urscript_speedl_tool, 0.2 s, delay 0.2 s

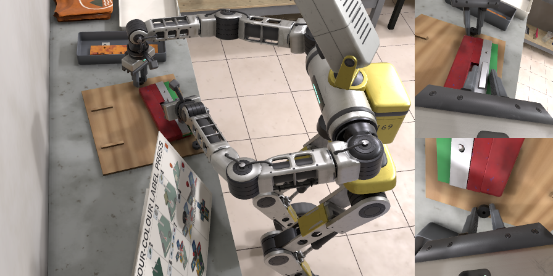R -163 1289 1327, 0 100 0, -61 0 -79, 26. L -48 1264 1202, -33 58 74, 91 0 41, 28. Base. Camera 1314, 4 77 64, 100 -5 0

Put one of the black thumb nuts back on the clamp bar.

speedl(in_tool([0.011, 0.005, -0.108, 0.00, 0.00, -0.81]), a=5) # right
rq_move(214) # right
speedl(in_tool([0.004, 0.000, -0.003, 0.00, 0.00, 0.00]), a=5) # left
rq_move(191) # left
set_base([0.000, 0.000, 0.00])
